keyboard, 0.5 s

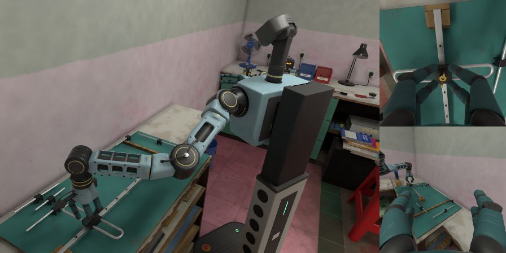R 239 435 1329, -92 7 -39, -40 -12 91, 112, tips 19 -66 131, 19 66 131, -19 66 131, -19 -66 131. L -280 693 630, 0 100 0, -86 0 52, 18, tips 19 17 131, 19 -17 131, -19 -17 131, -19 17 131. Base. Camera 804, 4 47 88, 100 -9 0

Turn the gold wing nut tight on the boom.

L> d19 r4 w4 q64 x1
